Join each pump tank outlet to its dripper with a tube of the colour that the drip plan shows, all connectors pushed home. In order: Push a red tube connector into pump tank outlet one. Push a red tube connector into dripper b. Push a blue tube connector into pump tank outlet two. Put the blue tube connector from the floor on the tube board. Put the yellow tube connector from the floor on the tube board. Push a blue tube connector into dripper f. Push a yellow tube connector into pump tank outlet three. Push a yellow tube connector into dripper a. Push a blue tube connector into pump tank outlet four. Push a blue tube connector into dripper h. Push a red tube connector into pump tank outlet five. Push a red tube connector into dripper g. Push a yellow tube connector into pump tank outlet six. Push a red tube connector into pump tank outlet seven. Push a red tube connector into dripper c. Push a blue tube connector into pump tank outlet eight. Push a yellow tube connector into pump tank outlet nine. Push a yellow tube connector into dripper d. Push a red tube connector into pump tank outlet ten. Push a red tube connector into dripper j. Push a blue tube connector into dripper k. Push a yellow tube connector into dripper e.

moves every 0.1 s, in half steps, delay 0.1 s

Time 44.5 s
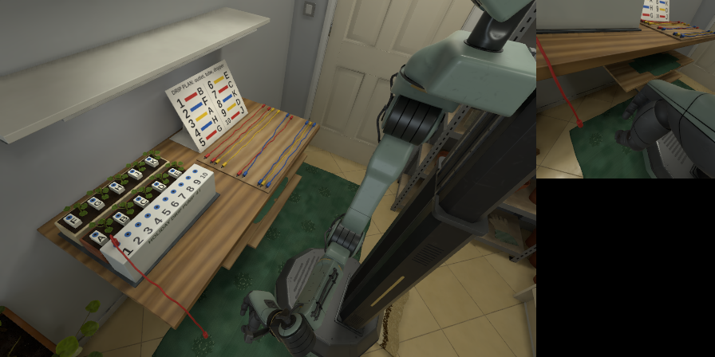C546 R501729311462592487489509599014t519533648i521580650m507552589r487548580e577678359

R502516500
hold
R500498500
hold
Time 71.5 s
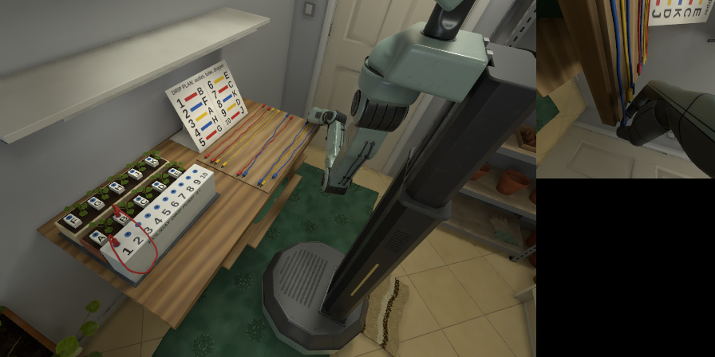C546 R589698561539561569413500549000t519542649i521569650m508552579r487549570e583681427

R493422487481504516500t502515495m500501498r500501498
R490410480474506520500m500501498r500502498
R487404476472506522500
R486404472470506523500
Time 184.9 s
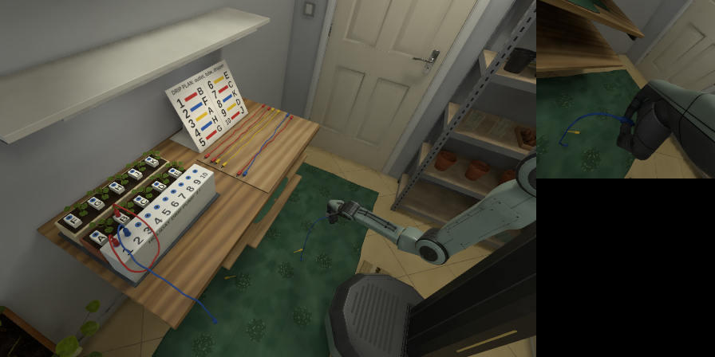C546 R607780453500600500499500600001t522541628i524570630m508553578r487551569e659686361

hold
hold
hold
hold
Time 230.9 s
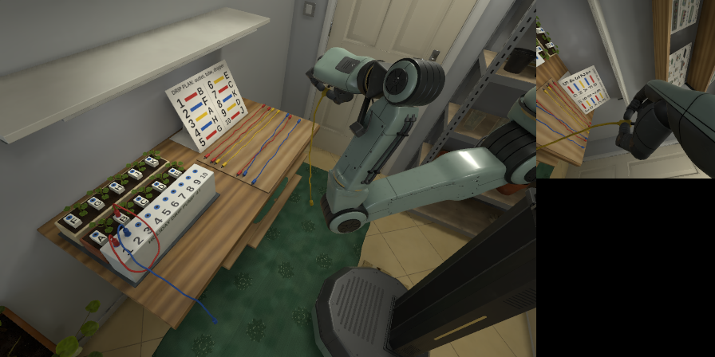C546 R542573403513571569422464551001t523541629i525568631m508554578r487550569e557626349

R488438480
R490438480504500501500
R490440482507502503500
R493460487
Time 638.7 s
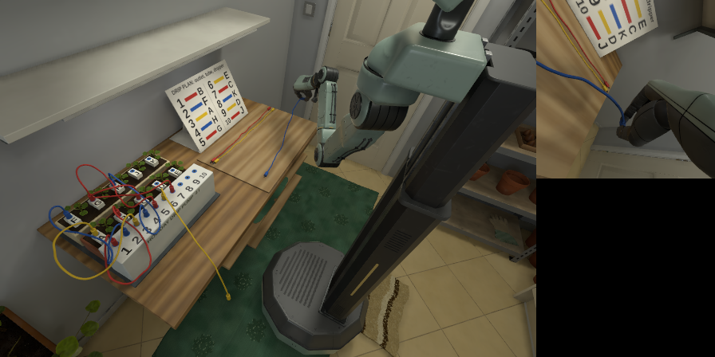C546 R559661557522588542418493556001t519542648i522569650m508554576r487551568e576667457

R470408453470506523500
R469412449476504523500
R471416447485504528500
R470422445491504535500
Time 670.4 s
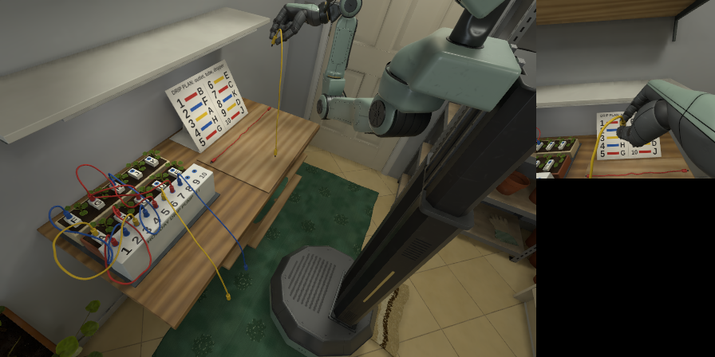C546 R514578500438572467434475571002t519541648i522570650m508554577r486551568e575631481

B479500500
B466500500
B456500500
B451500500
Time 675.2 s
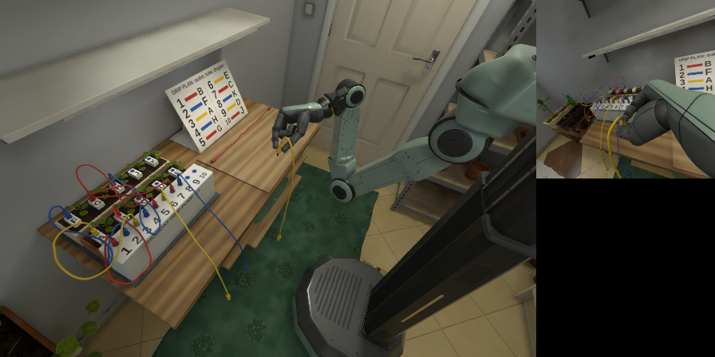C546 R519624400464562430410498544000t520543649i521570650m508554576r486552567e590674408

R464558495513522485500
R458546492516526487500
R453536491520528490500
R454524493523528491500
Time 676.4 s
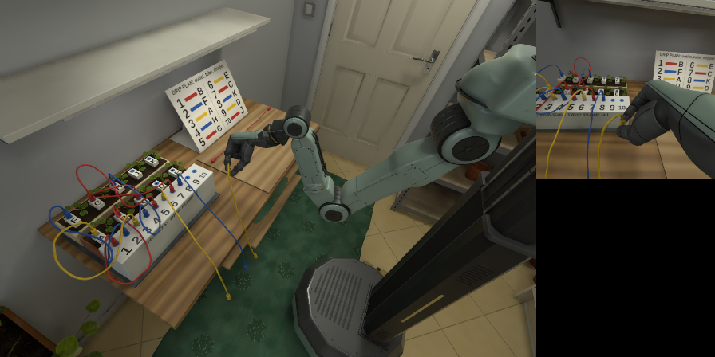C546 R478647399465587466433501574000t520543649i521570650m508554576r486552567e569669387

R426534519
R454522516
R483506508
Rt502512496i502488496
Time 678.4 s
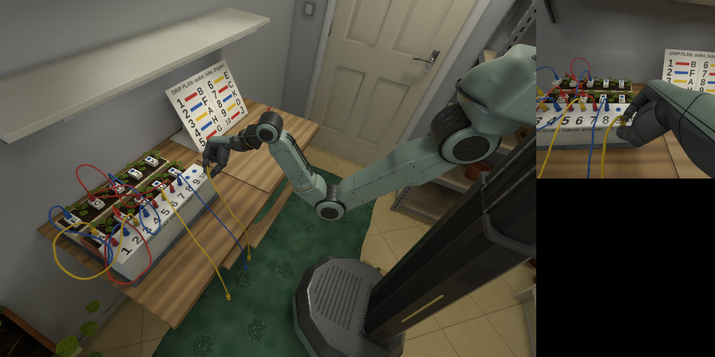C546 R465653401463587467433500574001t520541648i522570650m508554577r486551568e567667388

hold
hold
hold
hold
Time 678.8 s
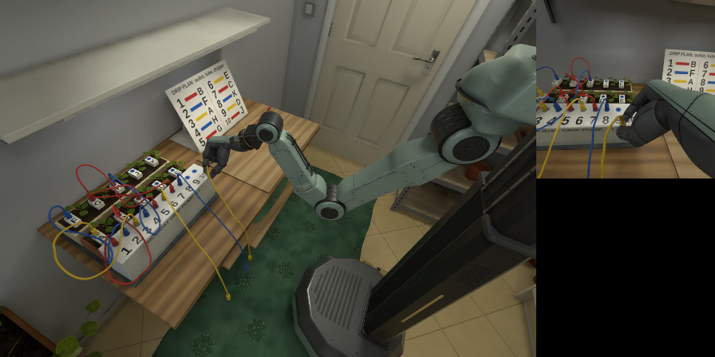C546 R465653401463587467433500574001t520541648i522570650m508554577r486551568e567667388

hold
hold
R464502516498500498500
R428506529496500499500
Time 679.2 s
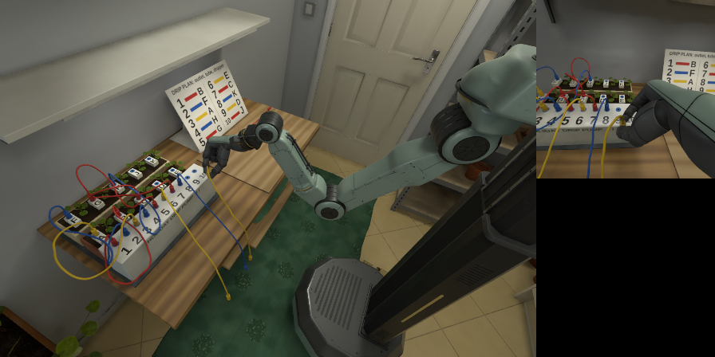C546 R464653402463587466433500574001t520541648i522570650m508554577r486551568e565666389

R416508536494500499500t502508498m500500501r500500501
R421512535494500499500t502509498i501493498
R444522526496502501500t502511497i501491497m500500499r500500499
R466534515t502512497i501490497
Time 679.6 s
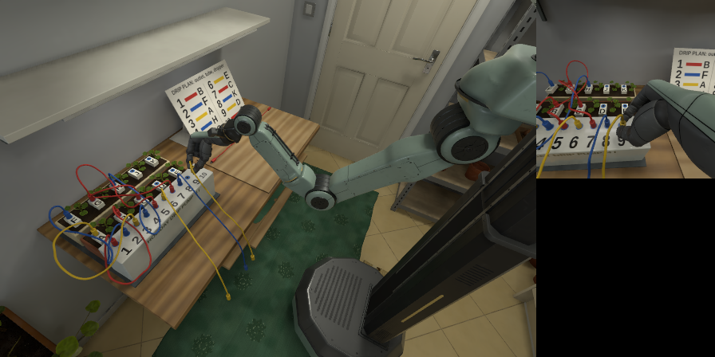C546 R447656409465586462433505574001t520542648i522570650m508554577r486551569e557658393

R485530505498500502500t502513496i502488496r500501499
R494518501t502514496i502487496
R500508500t502511497i502489497
Rt501507498i501493498
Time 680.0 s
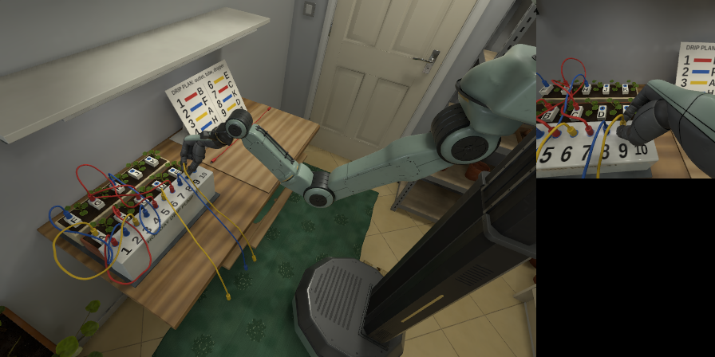C546 R444661410465585461433505574000t520542648i521570650m508554576r486552568e557659393

Rt501506498i501494498
Rm500500501r500499501
hold
hold
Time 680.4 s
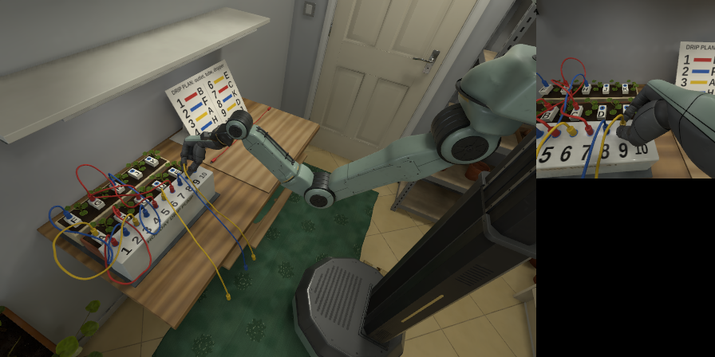C546 R444661410464585462433505574001t520542648i522570650m508554577r486551568e558659393

hold
hold
hold
hold
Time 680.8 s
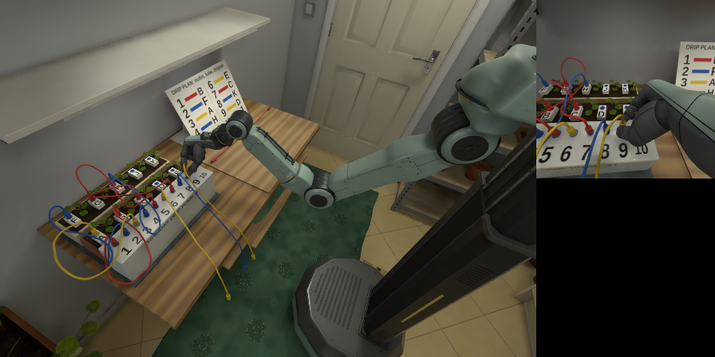C546 R444661410464585462433505574001t520542648i522570650m508554577r486551569e558659393

R500508500
R500514500
hold
hold
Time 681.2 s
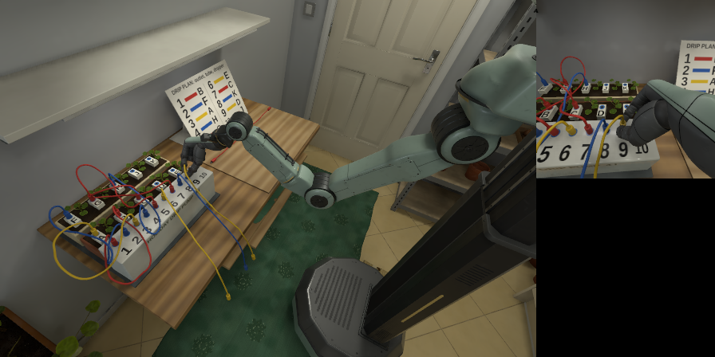C546 R444663410464585462433505574001t520542648i522570650m508554577r486551569e558660393

R500502500t502508498i501493498
Rt502509498i501492498
Rt502512496i502489496
R500504500t502517495i502484495m500500499r500501499
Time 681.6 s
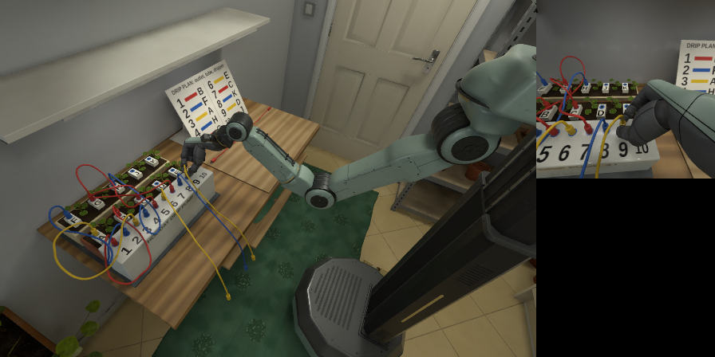C546 R444663410464585462433505574001t520542648i522570650m508554577r486551569e558660393

R500508498t502519494i503482494
R500510498500500498500
R500510500i503482493
hold
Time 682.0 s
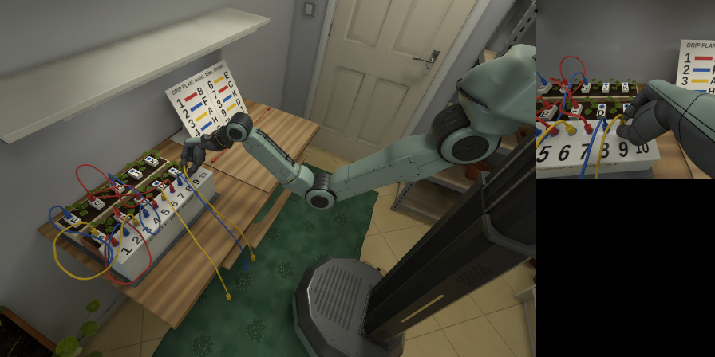C546 R444663410464585462433505574000t521543648i522570650m508554576r486552568e558660393

hold
R500498498
R500490498500500500500t501516494i502484494
R498488500t502513496i502487496
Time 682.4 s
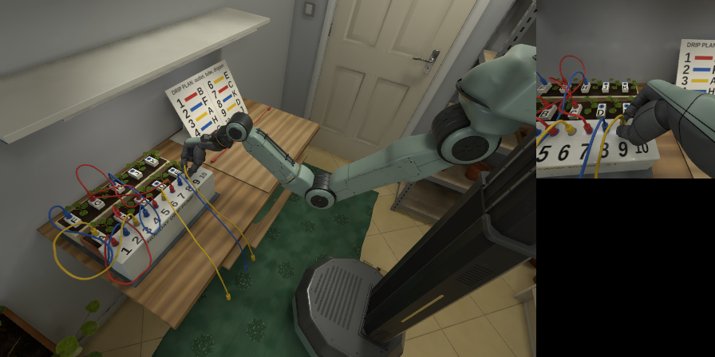C546 R444663410465585461433505574000t520543648i522570650m508554576r486552568e558660393

R500492500t501508498i501493498m500500499r500500499
R499496496t502506498i501494498
R497500495m500500501r500500501
R497502496i501494498
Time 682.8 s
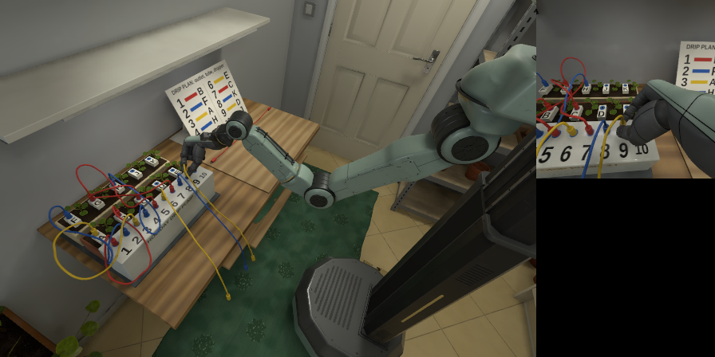C546 R443661410464585461433505574001t520542649i521570650m508554575r486552567e557659393

R500506498t501507498r500499501
R500508500
R500510500
hold
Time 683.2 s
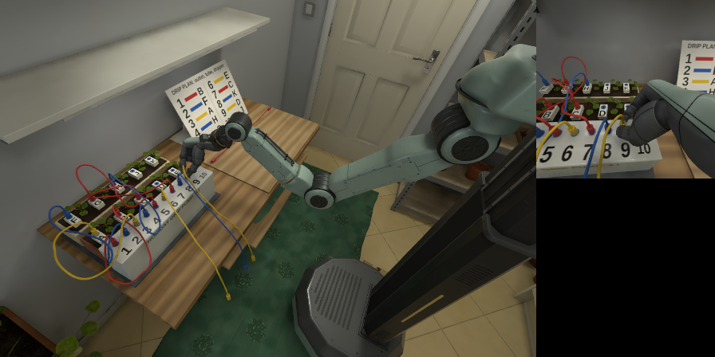C546 R443662409464585461433505574001t521542648i522570650m508554577r486551568e558660393

Rt500509498i501492498
Rt500510497i501491497
Rt500511497i501490497m500500499r500501499
R500506500t501513496i502488496
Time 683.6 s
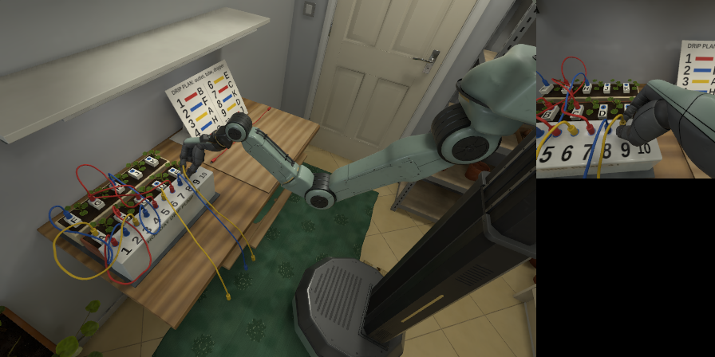C546 R443662409464585461433505574001t521542648i522570650m508554577r486551568e558660393

R500500500t501514496i502487496
R500492500
R500490500
Rt501509497i501491497
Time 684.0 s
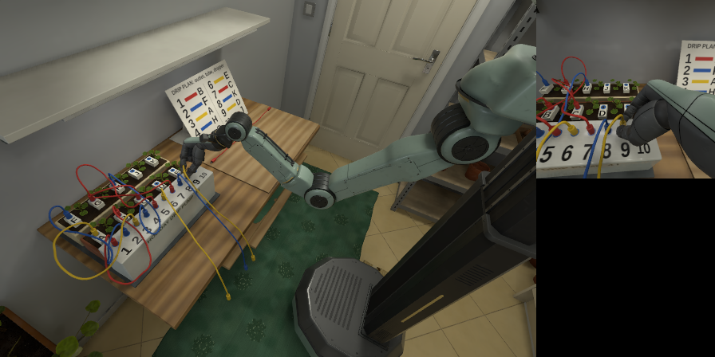C546 R443662409464585461433505574000t520542648i521570650m508554576r486552567e557659393

R503498504t501506498i501494498
R504500507m500500501r500499501
R501502506
R500506502
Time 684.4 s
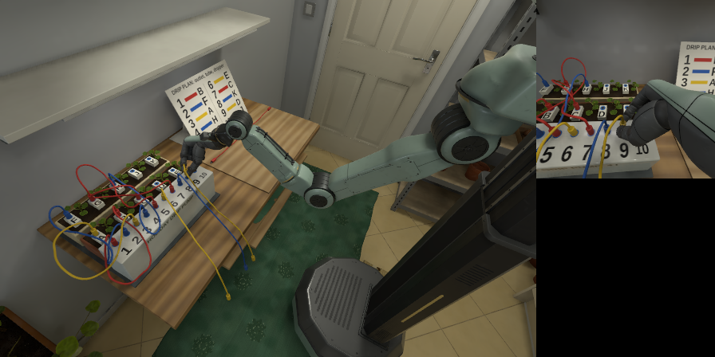C546 R444661410464585462433505574001t520542648i521570650m508554576r486551568e558659393

R500510500
R500510500
R500506500
hold
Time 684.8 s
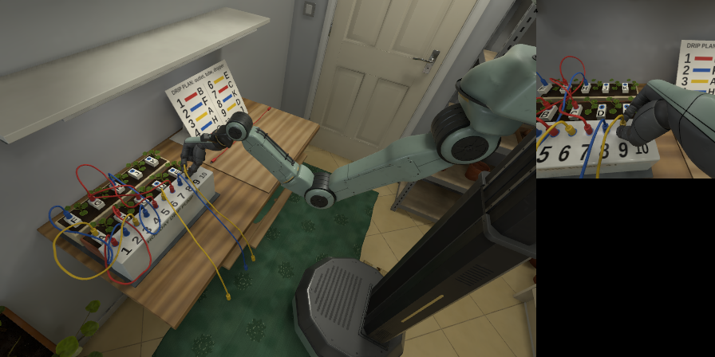C546 R444663410464585461433505574001t520542648i522570650m508554577r486551568e558660393

Rt501508498i501493498
Rt500509498i501492498
Rt501512496i502489496
R500506498t501517494i502484494
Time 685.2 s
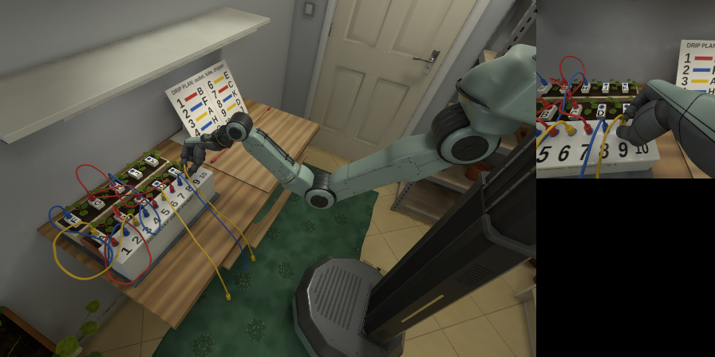C546 R444663410464585461433505574001t520542648i522570650m508554577r486551568e558660393

R500508498t502519493i503482493m500500499
R502508500r500501499
R502510500500500498500
Rt501518494
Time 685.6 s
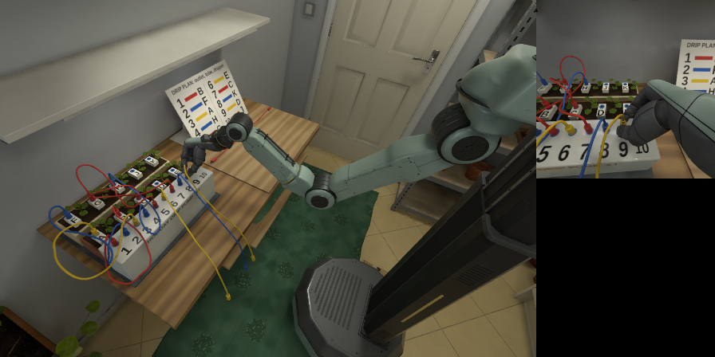C546 R444663410464585462433505574000t520543648i522570650m508554576r486552568e559660393

hold
hold
R500510498502500500500
R500514498504500499500t503529488i505471487m500500501r500499501
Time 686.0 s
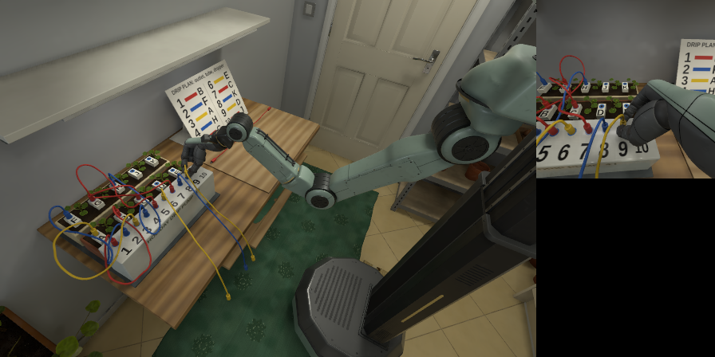C546 R444663410464585462433505574000t520543648i522570650m508554576r486552567e559660393

R502520498t505541479i508460478
R502526498499500496500t505542478i508459477
R502538498499500494500r500501500
R502550498498500492500t505541479m500500499
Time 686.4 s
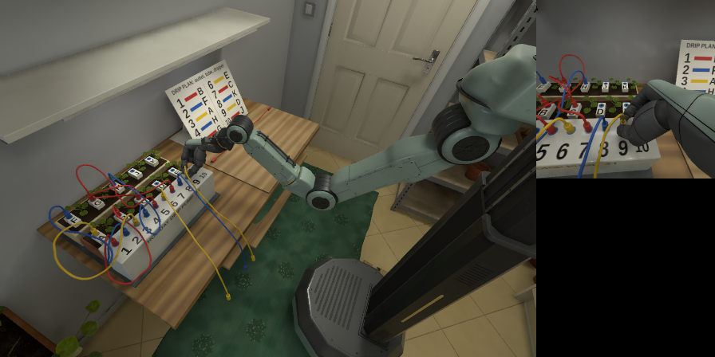C546 R444665410464585463433504574000t521544648i522570650m508554577r486551568e559661392

R504548497i508458476
R502540498
R500522498501500496500
R498506498502500498500
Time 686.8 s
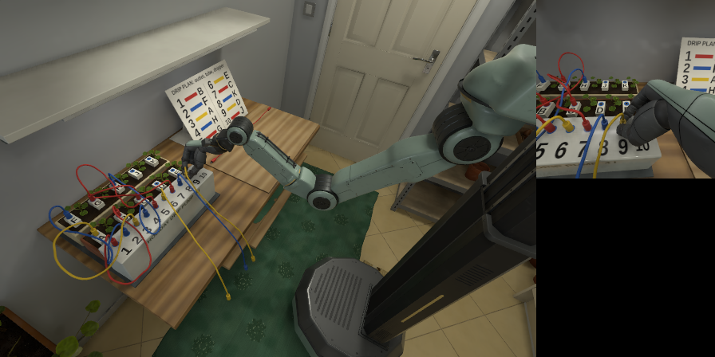C546 R444666410464586463433504574000t521544648i522570650m508554576r486552568e559661392

R498504498500500500500
hold
hold
R500500500t505536483i507463481r500500499
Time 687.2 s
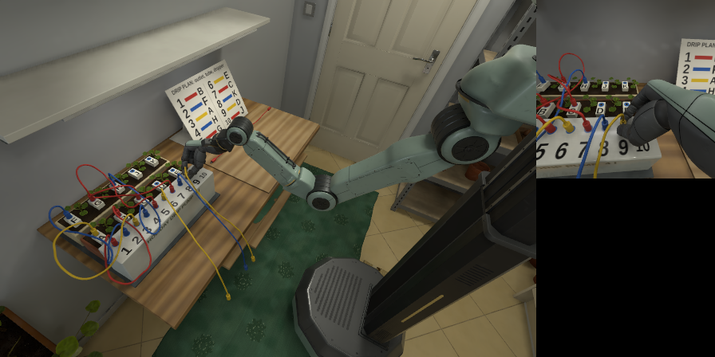C546 R444666410464586463433503574000t520544648i522569650m508554576r486552568e560661392

R498494500t504533485i506466483
Rt504530487i506469485
R500494500t503526490i504474489
Rt504527489i505472488
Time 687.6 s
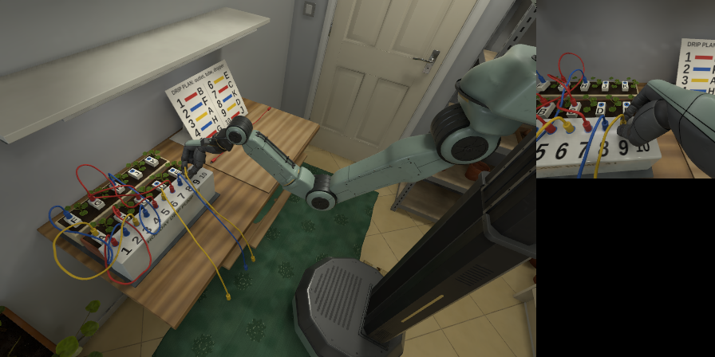C546 R444665410464586463433504574000t520544648i522570650m508554576r486552567e559661392

Rt503526489i503473488
Rt504525490
Ri502474489
hold
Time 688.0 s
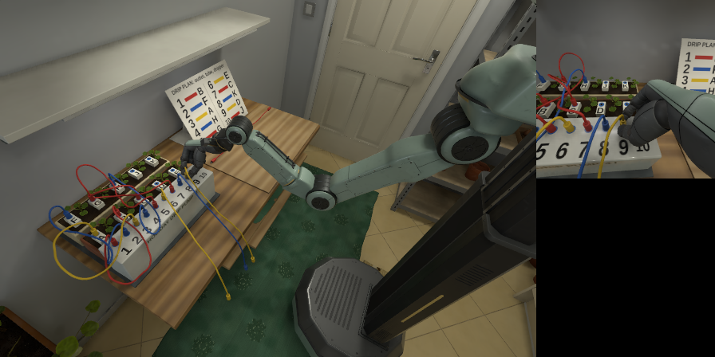C546 R444665410464586463433504574000t519544648i524570650m508554576r486552567e559661392

Rt505524491i502475489
hold
hold
Rt506524491
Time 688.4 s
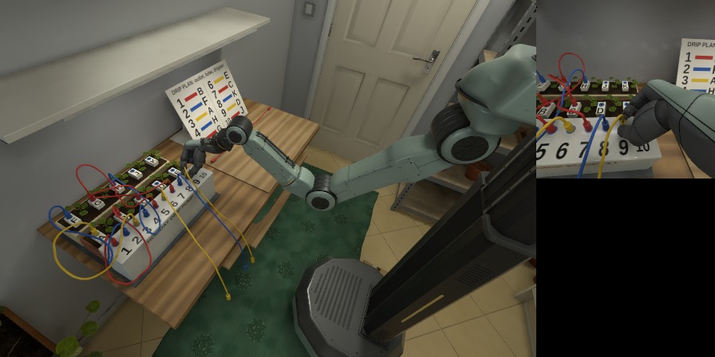C546 R444665410464586463433504574000t519544648i527569650m508554576r486552567e559661392

hold
hold
R500498500t504515495i498483493
R500500502t500503499i499497499
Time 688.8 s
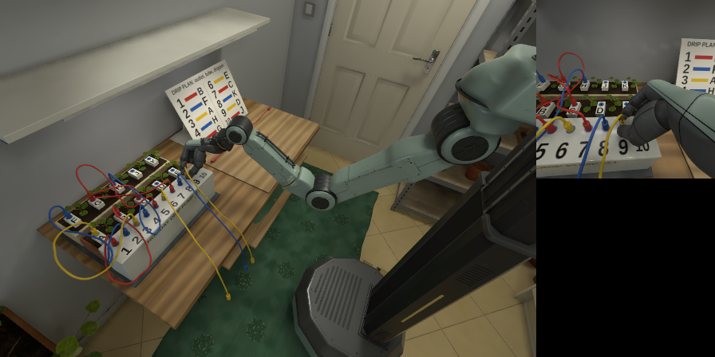C546 R444665410464586463433504574000t519544648i527569650m508554576r486552567e559661392

Rt500499500i501500500
Ri501501500
Rt501500500i501501500
Rt501500500
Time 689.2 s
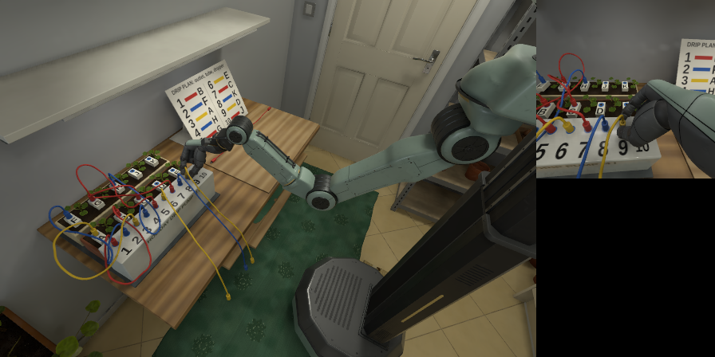C546 R444665410464586463433504574002t519541648i527571651m508554576r486552567e559661392

Rt500497500i501504500
Rt501494500i498505500m500499506r500498505
Ri497504500m500498509r500499506
Rt500497500i496502500m500498509r500499506
Ri497501499m500500507r501499506
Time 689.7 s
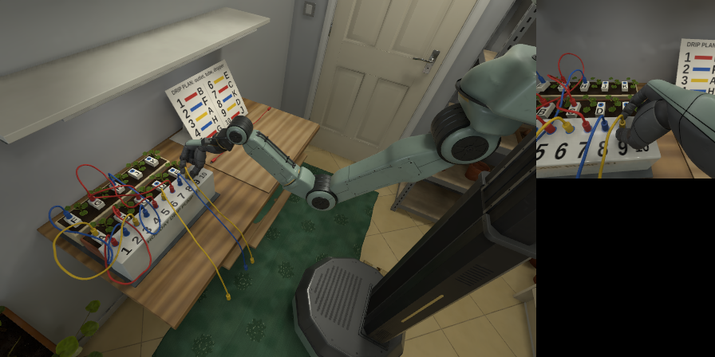C546 R444665410464586463433504574009t520536648i524576651m508552583r486551572e559661392

R504496501i497501499m500501505r501499505
R520480516r500498505
R539460531t500498500i498503500r500499503
R553440530500504500500t500497500
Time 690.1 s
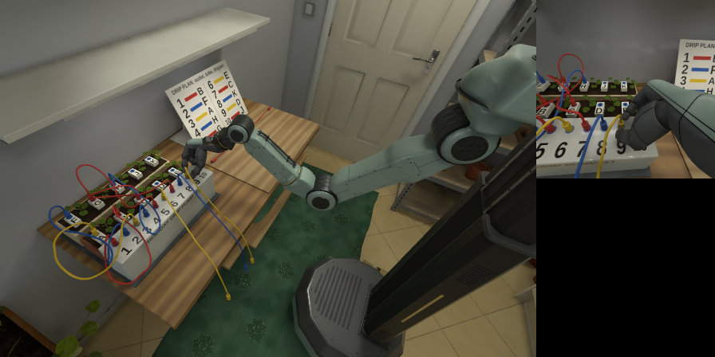C546 R447662413464586463433504574010t519535648i521577650m508552589r487549579e560661394

R562432516500508498500
R574452485501514494500
R586478460500520492500
R591492446500524492500
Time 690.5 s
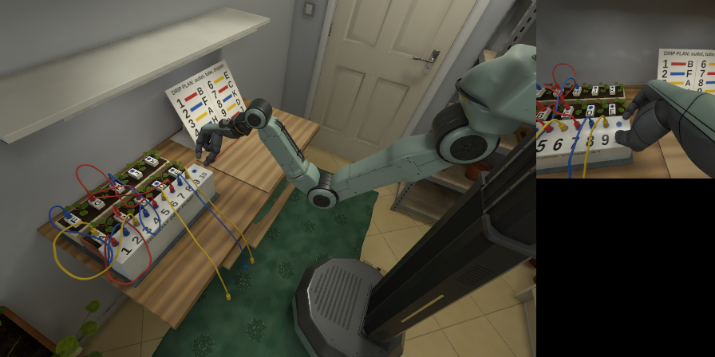C546 R462651413462586467440505580014t519532648i520579650m508553589r487549580e564664392

R593498444500524492500
R592500442501524494500
R592502442504524497500
R592502440507522505500
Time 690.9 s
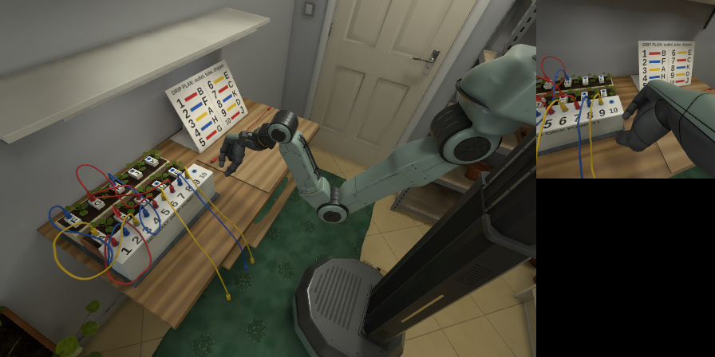C546 R482650401459588475456505590015t519532648i520579650m508553589r487549580e573672381

R594502440508520511500
R594502442508520511500
R589502445510520510500
R577504449514520507500
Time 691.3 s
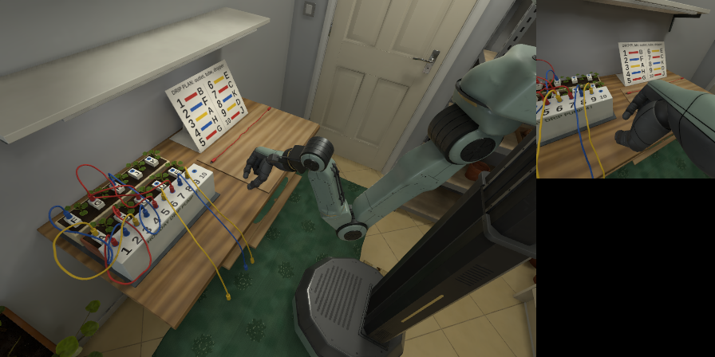C546 R503650389449585488472496596015t519532648i520579650m508553589r487549580e590679371

R566506454515520505500
R562510456517518505500
R567518458515514505500
R569526457513510505500
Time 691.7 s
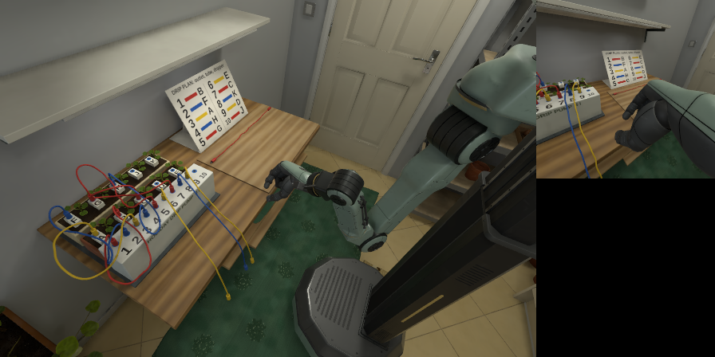C546 R518652380444583507486483598015t519532648i520579650m508553589r487549580e605683367

R567542458507506507500
R564562462501500506500
R550568473497492496500
R529564484493488485500
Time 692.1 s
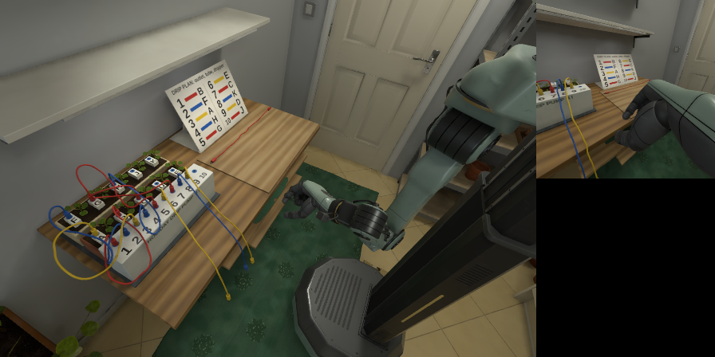C546 R532662371440579512490478597015t519532648i520579650m508553589r487549580e623685376

R514560491481494486500
R509560496472504492500
R508560500468508492500
R505564503467508490500
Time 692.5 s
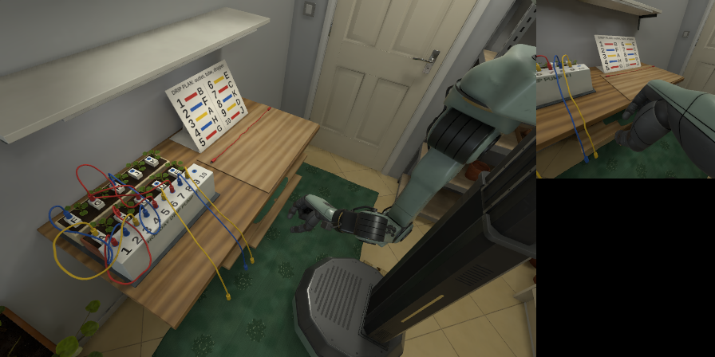C546 R535676369446584498487494599015t519532648i520579650m508553589r487549580e630684380

R500578502476510484500
R498594500487514478500
R496600499496514478500
R496602499502514479500
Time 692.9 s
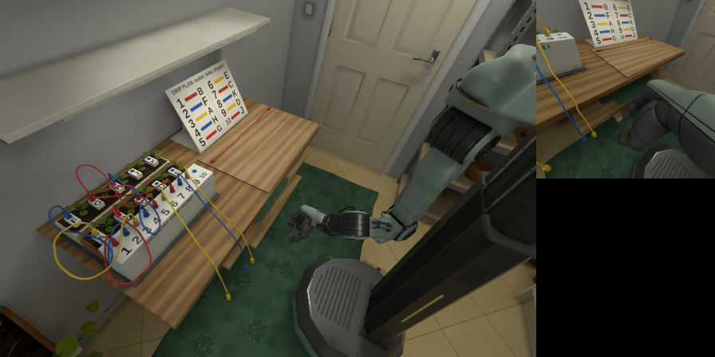C546 R536695369457589489497511599015t519532648i520579650m508553589r487549580e632684380

R500602498502512481500
R500602498503510487500
R500604500503506493500
R500598500
